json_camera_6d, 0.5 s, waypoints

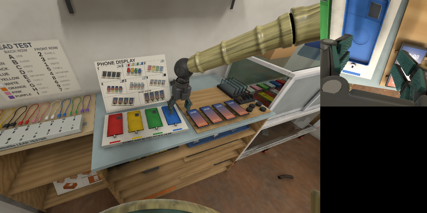R 103 12 703, 0 76 65, 97 -16 19, 84. Base. Camera 1391, 0 -76 -65
{"arm": {"position": [0.103, 0.012, 0.703], "rotation": [-0.248, -0.628, 0.737, 0.969, -0.158, 0.191], "gripper": 0.084}, "base": [0.000, 0.000, 0.000]}

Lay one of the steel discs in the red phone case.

{"arm": {"position": [0.289, -0.037, 0.745], "rotation": [-0.286, -0.616, 0.734, 0.958, -0.183, 0.220], "gripper": 0.026}, "base": [0.000, 0.000, 0.000]}
